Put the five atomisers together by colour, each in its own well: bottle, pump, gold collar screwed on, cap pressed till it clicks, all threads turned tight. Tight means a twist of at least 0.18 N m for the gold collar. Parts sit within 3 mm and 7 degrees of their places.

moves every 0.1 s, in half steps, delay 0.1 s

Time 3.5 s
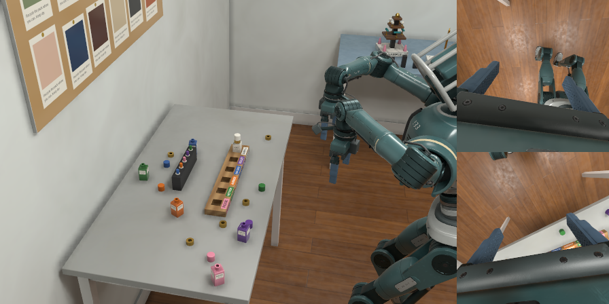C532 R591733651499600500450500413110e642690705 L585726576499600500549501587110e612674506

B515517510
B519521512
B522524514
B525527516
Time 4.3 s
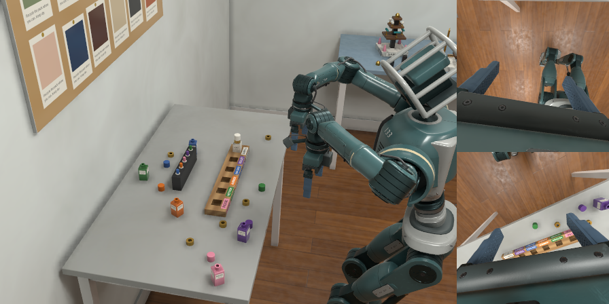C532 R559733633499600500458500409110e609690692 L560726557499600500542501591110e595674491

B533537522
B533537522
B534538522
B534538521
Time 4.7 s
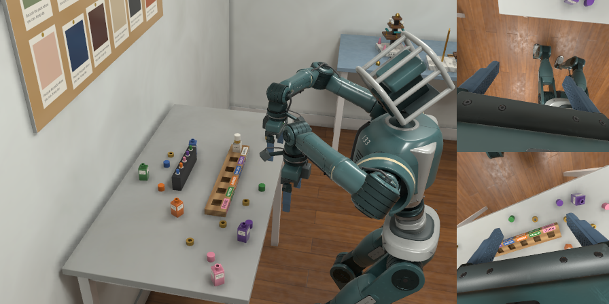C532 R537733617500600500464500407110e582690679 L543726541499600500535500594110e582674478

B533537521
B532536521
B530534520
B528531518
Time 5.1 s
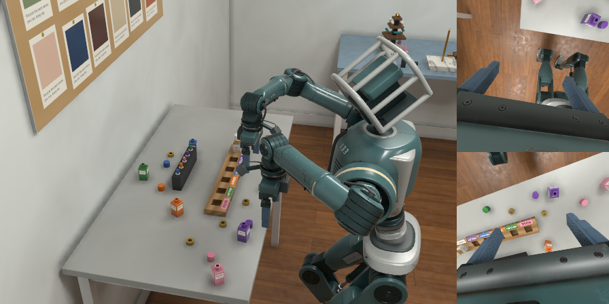C532 R516733600500600500470500404110e557690665 L527726525499600500529500596110e570674464

B526529517
B523526515
B521523513
B517519511
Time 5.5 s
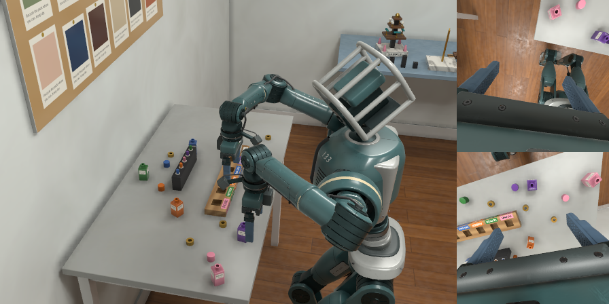C532 R501733586500600500475500403110e538690652 L515726512499600500524500597110e561674452

B514515509
B510511507
B507507504
hold
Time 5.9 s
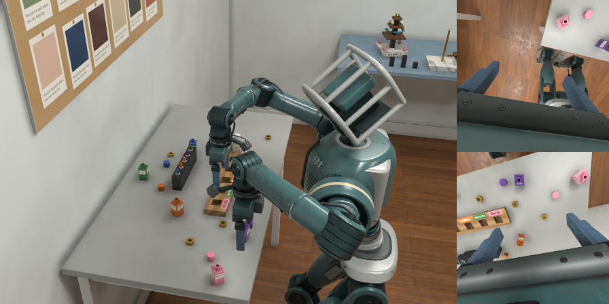C532 R493733579500600500478500402110e527690645 L510726505499600500522500598110e557674446

hold
hold
hold
hold
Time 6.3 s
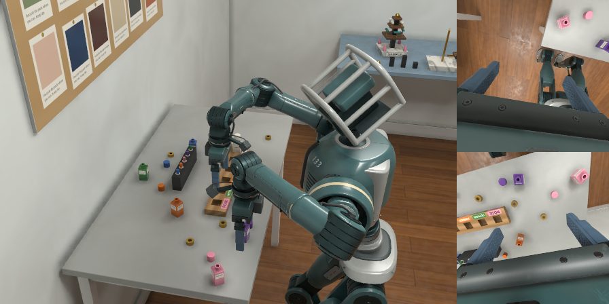C532 R493733579499600500478500402110e526690645 L510726505499600500522500598110e556674445

hold
hold
R511520502500504500460
R521544504500506500460
R534576510500512500460
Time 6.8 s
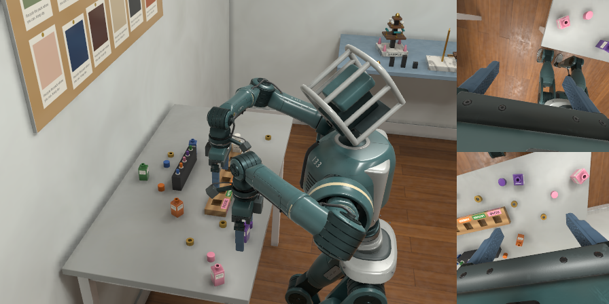C532 R494734579500600500477500403104e526691645 L510726505499600500522500598110e556674445

R547602513500516500460
R554614514500518500462
R553614512500518498500
R549616511500516498500
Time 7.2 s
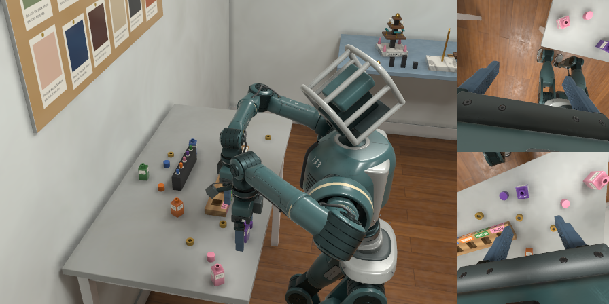C532 R503755581499600500466500406068e527700652 L510726505499600500522500598110e556674445

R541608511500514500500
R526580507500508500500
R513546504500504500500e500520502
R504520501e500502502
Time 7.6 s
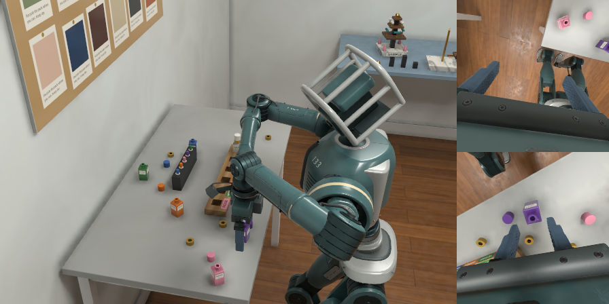C532 R512777583500600500457500410048e527711655 L510726505499600500522500598110e556674445

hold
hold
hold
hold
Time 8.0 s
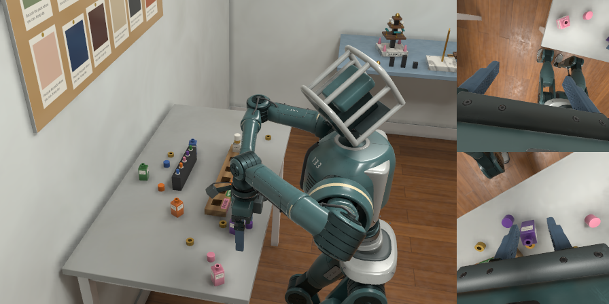C532 R513780583500600500456500410048e527711655 L510726505499600500522500598110e556674446

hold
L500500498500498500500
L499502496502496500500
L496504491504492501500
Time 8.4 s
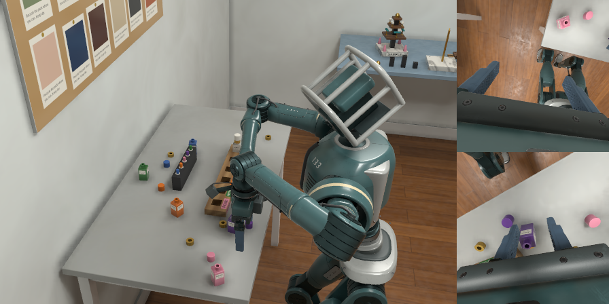C532 R513780583500600500456500410048e527711655 L510726505499600500521500598110e556674445

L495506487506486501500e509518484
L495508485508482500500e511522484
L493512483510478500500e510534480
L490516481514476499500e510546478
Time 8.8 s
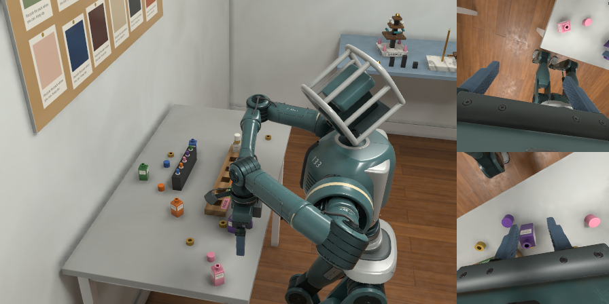C532 R512780583500600500456500410048e527711655 L509727502499600504512496599110e558679442

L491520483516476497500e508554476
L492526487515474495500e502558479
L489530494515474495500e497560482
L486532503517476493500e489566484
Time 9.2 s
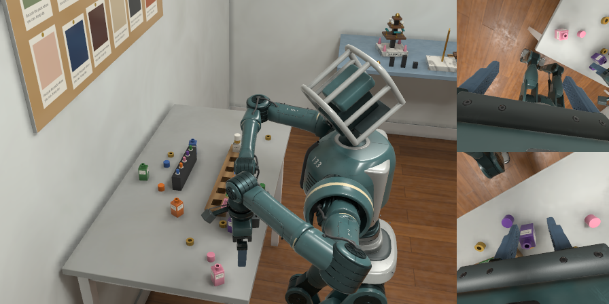C532 R513780583500600500456500410048e527711655 L507732498499599516492484598110e559690437

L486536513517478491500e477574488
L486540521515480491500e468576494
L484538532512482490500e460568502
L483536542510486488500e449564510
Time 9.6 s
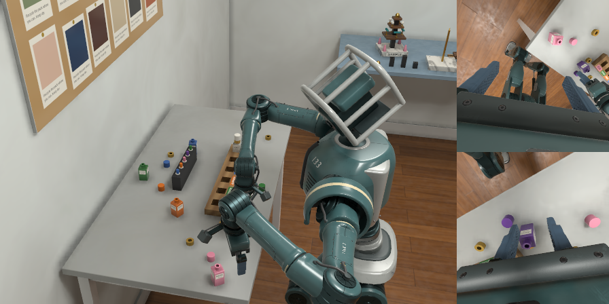C532 R512780583500600500456500410048e527711655 L504740501502596528474473593110e555706435

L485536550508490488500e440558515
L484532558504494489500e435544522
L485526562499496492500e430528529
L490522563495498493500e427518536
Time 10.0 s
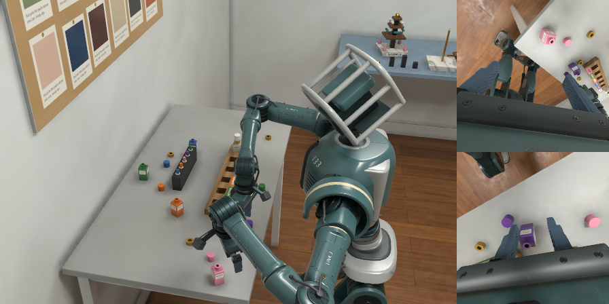C532 R512780583500600500456500410048e527711655 L500748512508594534464471589110e542719438

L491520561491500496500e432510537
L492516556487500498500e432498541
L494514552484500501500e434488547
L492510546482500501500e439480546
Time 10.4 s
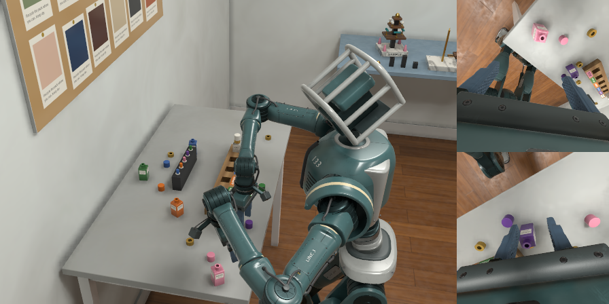C532 R512780583500600500456500410048e527711655 L498752525511595528462478590110e527721447

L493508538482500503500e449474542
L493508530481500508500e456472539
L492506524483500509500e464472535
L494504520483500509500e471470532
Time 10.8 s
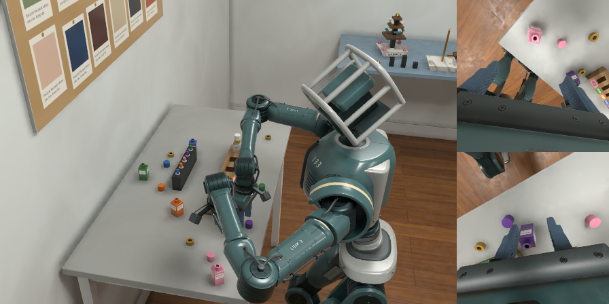C532 R512780583500600500456500410048e527711655 L497754534508599514462490592110e515716457

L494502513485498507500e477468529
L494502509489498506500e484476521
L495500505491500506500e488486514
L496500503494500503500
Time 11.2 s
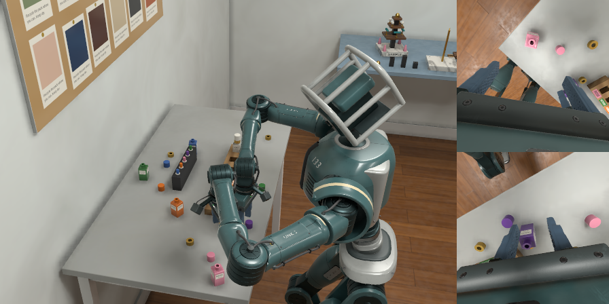C532 R513780583500600500456500410048e527711655 L495755538502600503462498592110e510710463

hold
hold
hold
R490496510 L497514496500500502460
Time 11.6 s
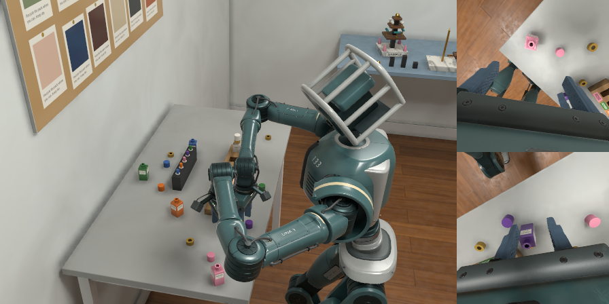C532 R512780583500600500456500410048e527711655 L495755538501600500462500592110e509709465

R478494524 L493532493500500502460
R465492543 L488558488500500500460
R457492553 L483578483500500500460e510528486
R467502539 L484586483500500500460e510524488
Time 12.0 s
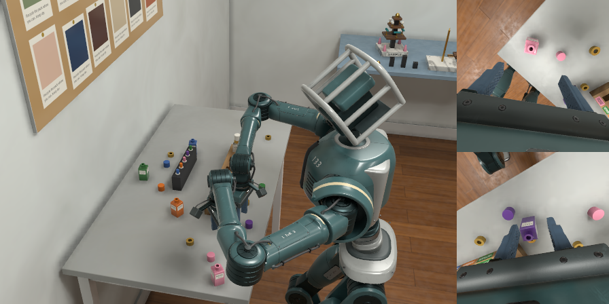C532 R508779588500600500456500410048e529710659 L493762536500600500462500592091e510712463

R483510519 L489580486500500500466e507526493
R495510507 L495556493
L498530498
L500512500
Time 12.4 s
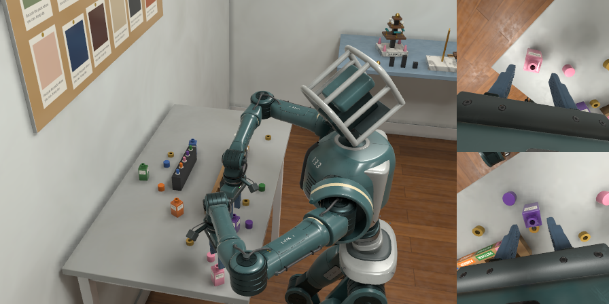C532 R503780594500600500456500410048e531711663 L490779533500600500462500592055e511717462

L500504500
hold
hold
R500520500500504500500 L500520498
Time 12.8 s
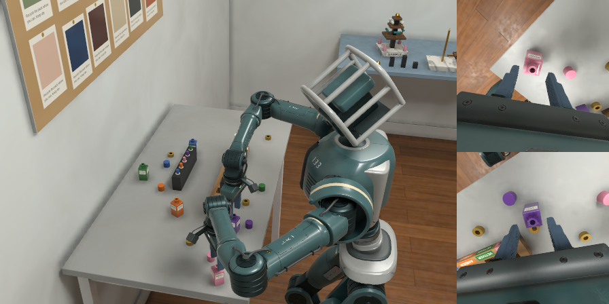C532 R504780594500600500456500410048e531711663 L490780533500600500462500592048e511718462

R500540500500506500500 L500540498
R500548500 L500548498
R502546500 L500544500
R500532500 L500530500
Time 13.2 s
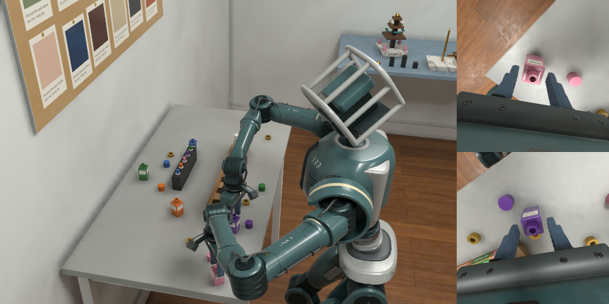C532 R504788594500600500454500411048e530715662 L490788533500600500462500592048e511721462

R500514500 L498512500
L500504500
hold
R500500500
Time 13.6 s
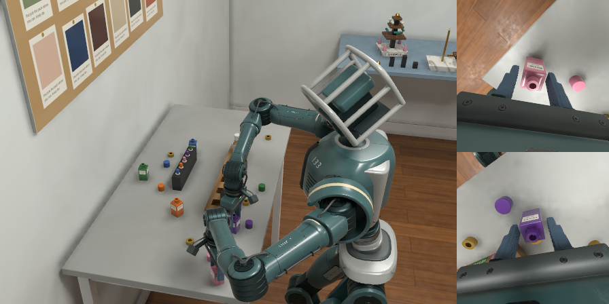C532 R504791594500600500454500411048e530718662 L490791533500600500462500592048e511723462

R500500500500500500460 L500498500500500502460
R500500500500500500460 L500498500500500502460
R500500500500500500460 L500500500500500500460
R500500500500500500466 L500500500500500500462
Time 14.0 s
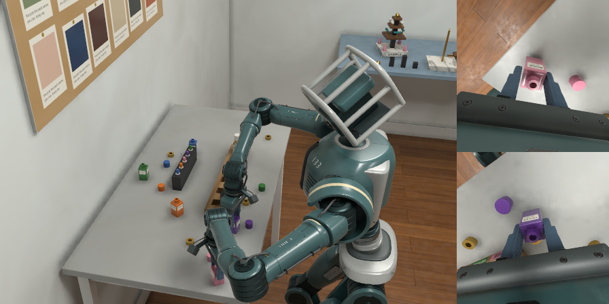C532 R504791594500600500454500411034e530718662 L490791533499600500462500592034e511723462

hold
hold
R500496500 L500498500
R500480500 L500482500
R500460500 L500462500
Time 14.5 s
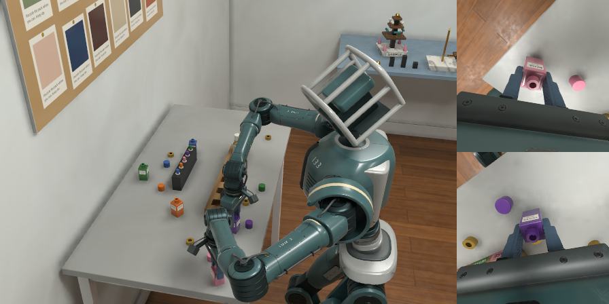C532 R504791594500600500454500411033e530717662 L490791533499600500462500593034e511723462

R500450500 L500454500
R500454500 L500458500
R498472500 L500474500
R500490500 L500490500
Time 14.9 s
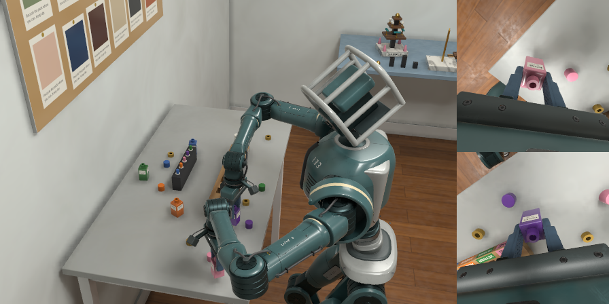C532 R504781594500600500454500411033e531713663 L490782533499600500462499593034e512720461

hold
hold
B501499500
B504495500
B508489500
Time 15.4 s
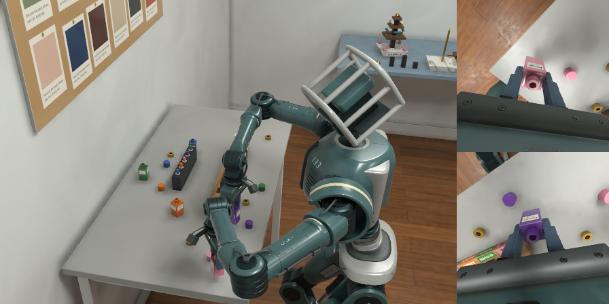C532 R504780594500600500454500411033e531712663 L490781533499600500462499592034e511719461

B513483500
B517478500
B521474500
B523471500
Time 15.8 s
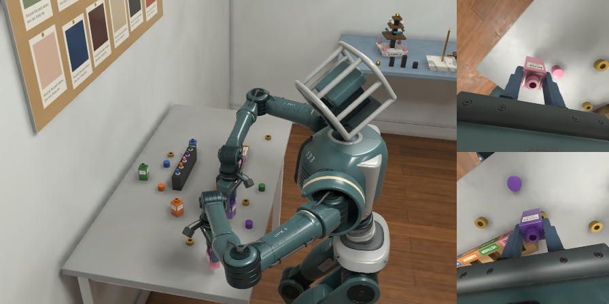C532 R499780604500600500454500411033e527712671 L486781543499600500462499592034e508719469

B525468500
B527465500
B528464500
B528465500
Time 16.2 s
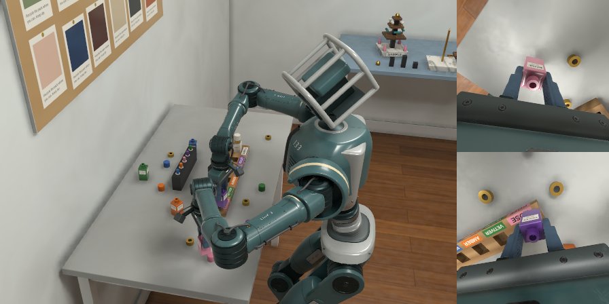C532 R491780620500600500454500411033e519712687 L478781559499600500462499592034e500719485

B527466499
R500498498 B525468499
B523470500
B520473500
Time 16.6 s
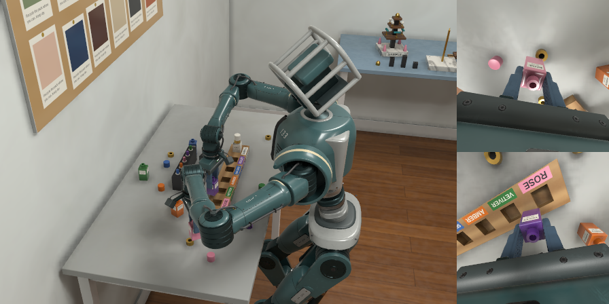C532 R483780638500600500454500411033e511712704 L470781577499600500462500593034e492719503

B517478500
B513483500
B509489500
B505494500
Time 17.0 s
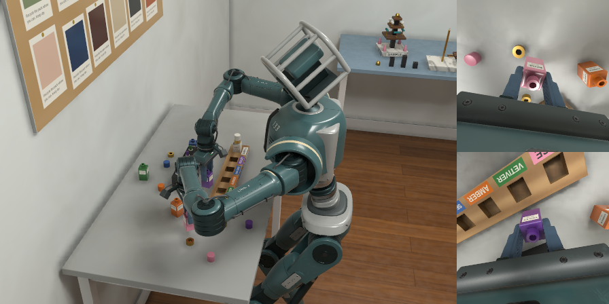C532 R478781648500600500454500411033e506712716 L465781587499600500462500593034e486719514

hold
hold
hold
hold
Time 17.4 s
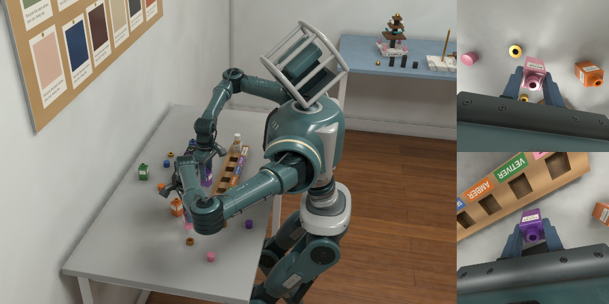C532 R478780649500600500454500411033e505712717 L464781588499600500462500593034e485719516

hold
R504482509500498500500 L506482509500504500500
R513466524500496500500 L515466524500510500500
R532468559500492500500 L535468558500526500500
R548484593500488500500 L556482591500542500500
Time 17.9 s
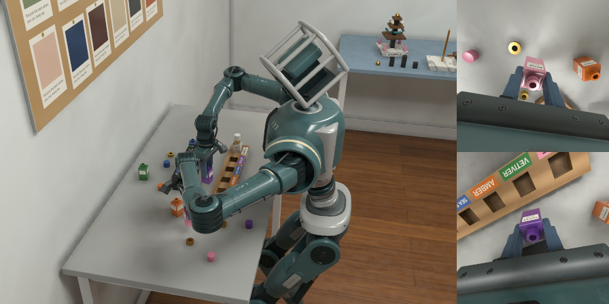C532 R479777651500600500455500411033e507710720 L466778590499600500465499594034e484718517

R556494612500484500500 L566492610498550500500
R558500613500484498500 L567500609498550500500
R560502613500484498500 L564512604500548500500e456504614
R560506613502482500500 L559522595502544500500
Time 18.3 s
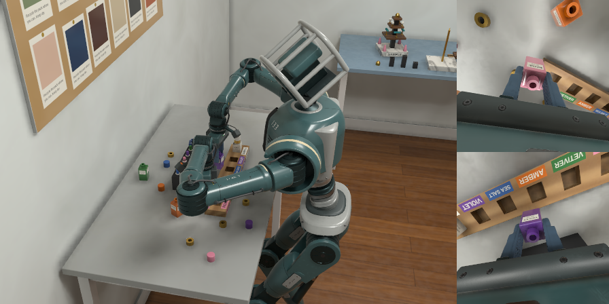C532 R491775673499600500465499406033e525710739 L479776612499600499499501600034e473719538

R557514607502484500500 L538528562502528500500
R550522594500486498500 L517530525500512500500
R532528559 L503518506
R513530526502496500500
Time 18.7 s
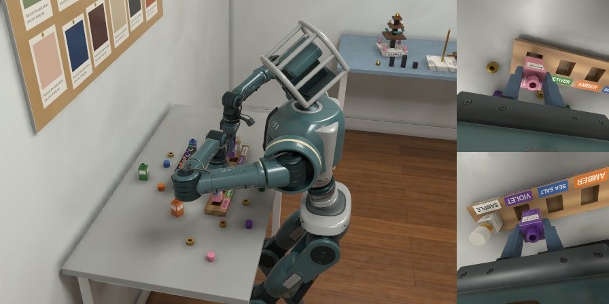C532 R504778696499600499477499403033e553713752 L488781626499600500522501598034e469721554

R501520508
hold
hold
hold
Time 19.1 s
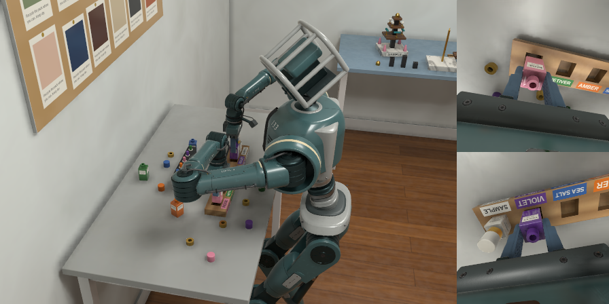C532 R505782700500600500478500402033e557714753 L488782626499600500522500598034e469722554

R495508497e491492496 L498508498
R493518497e487498498 L496518499
R495526497500502500500 L496526499
R500528498 L498528500
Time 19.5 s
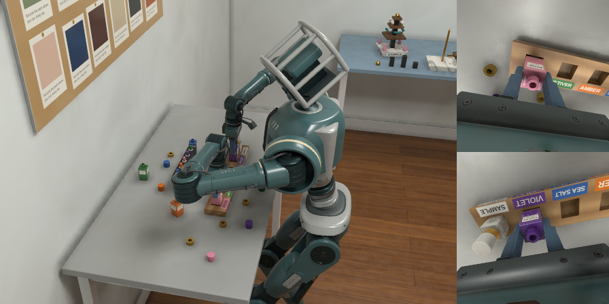C532 R504785699500600500478500402033e555714753 L488785626499600500522500598034e469723554

R500524500 L500526500
R500518500 L500518500
R502510500 L500510500
hold
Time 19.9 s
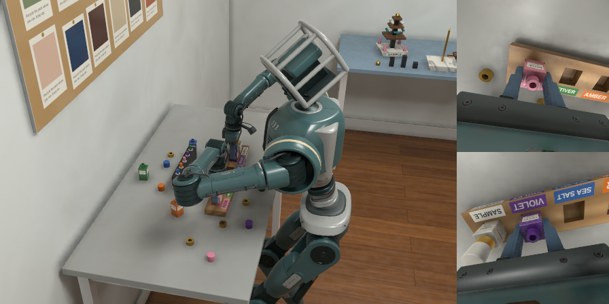C532 R504790699500600500478500403033e554716752 L488790626499600500522500598034e470726554

R500500500
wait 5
R500500500500500500510 L500502500500500498510
hold
hold
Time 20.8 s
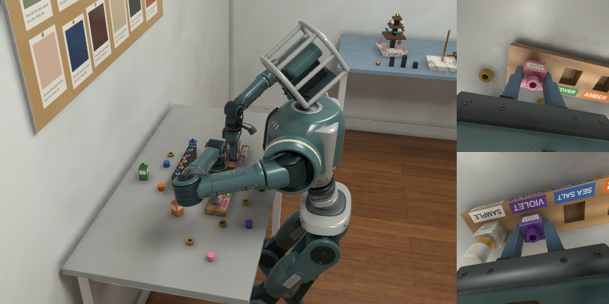C532 R505790699500600500477500403036e554716752 L488790626499600500522500598038e470726554

hold
R500498500 L500496500
R500472500 L500468500
R498436500 L500432500
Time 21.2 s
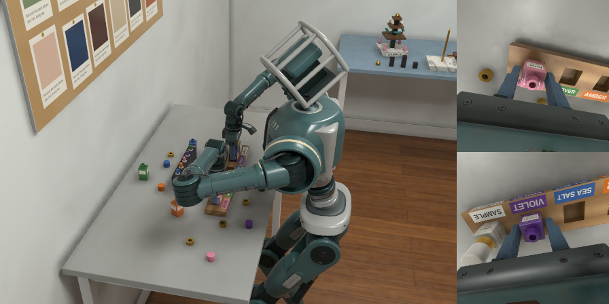C532 R505789699500600500478500403043e554716752 L488789626500600500522500598044e470726554

R496420509 L489424516501506504500
R488422523 L475436539501514506482
R469448551 L456460571503526507500
R450472583 L439482597504536509500
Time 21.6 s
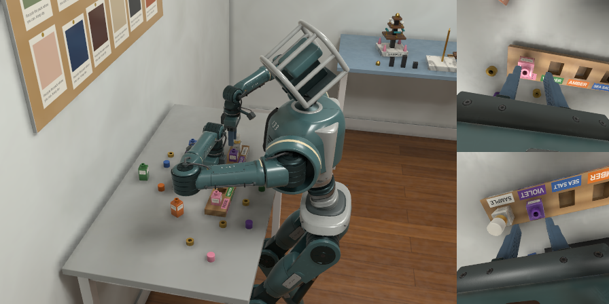C532 R502772703499600500478500403043e557712753 L484774632496600501529500596035e468718557

R442488601 L429492611504540511500
R438498605 L426492614506540511500
R438502605e489496498 L428492613508540513500
R437502606e479492496 L428492615510542512500
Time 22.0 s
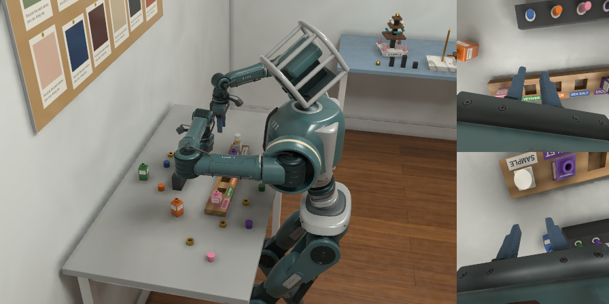C532 R490770725500600500477500403043e560711753 L469772656490599506556500583026e469716575

R439504599 L431500611510540510500
R446504590 L434510602510536510500
R461502564 L455520572507526507500
R476502537 L478528535505514505500
